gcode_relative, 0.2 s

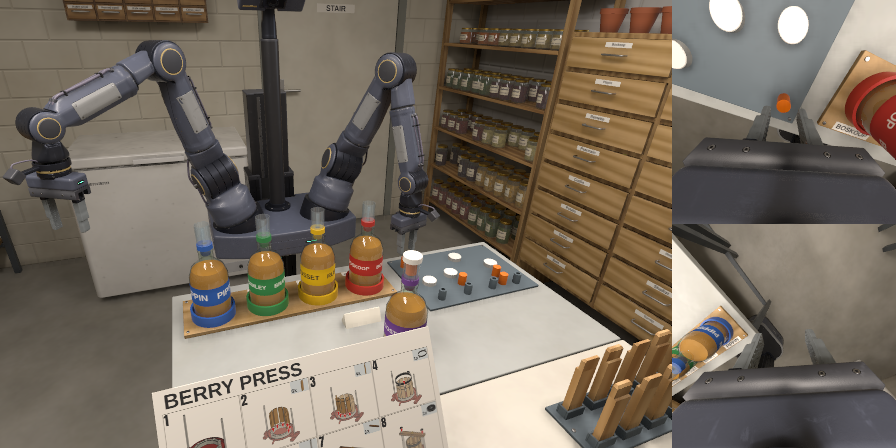R 280 -541 1032, 0 0 -100, -49 -87 0, 60. L 283 338 817, 0 0 -100, 27 -96 0, 38. Base. Camera 1269 -270 1447, -84 32 -43, 34 94 2

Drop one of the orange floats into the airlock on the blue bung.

T2 G91 G1 X0.1 Y-0.4 Z-16.3
